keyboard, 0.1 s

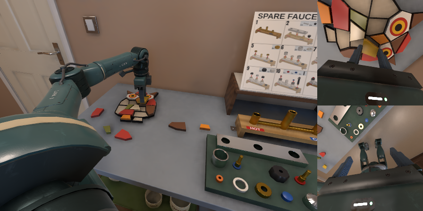R 259 84 105, 0 100 0, 71 0 -71, 110. L -78 383 628, 1 100 0, 9 0 100, 45. Base. Head 45 34. Camera 436, 0 57 82, 100 0 0

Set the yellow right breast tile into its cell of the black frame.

L> a1 f3 w2 x5
